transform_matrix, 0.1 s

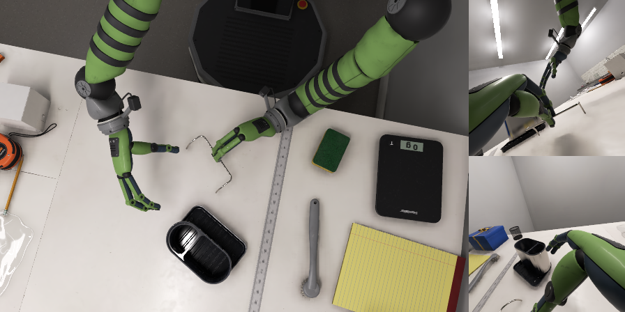R 792 -115 149, 16 69 -71, 99 -11 12, 118, tips 15 -28 141, 23 110 144, 6 110 144. L 696 -11 40, 62 -58 -53, -39 36 -85, 0, tips 14 -33 147, 23 -48 144, 6 -49 143. Camera 883 56 1029, -19 -3 -98, -20 98 1
right matrix: 0.000 0.987 0.162 0.792 0.719 -0.112 0.686 -0.115 0.695 0.116 -0.710 0.149; gripper: 0.118; thumb: 0.015 -0.028 0.141; index: 0.023 0.110 0.144; middle: 0.006 0.110 0.144
left matrix: -0.684 -0.393 0.615 0.696 -0.730 0.360 -0.581 -0.011 0.007 -0.846 -0.533 0.040; gripper: 0.000; thumb: 0.014 -0.033 0.147; index: 0.023 -0.048 0.144; middle: 0.006 -0.049 0.143

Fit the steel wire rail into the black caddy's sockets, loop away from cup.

right matrix: 0.155 0.950 0.271 0.823 0.658 -0.304 0.689 -0.110 0.737 0.071 -0.673 0.156; thumb: 0.015 -0.028 0.140
left matrix: -0.684 -0.392 0.615 0.696 -0.730 0.360 -0.581 -0.011 0.007 -0.846 -0.533 0.040; thumb: 0.016 -0.049 0.145; index: 0.021 -0.038 0.140; middle: 0.006 -0.044 0.141
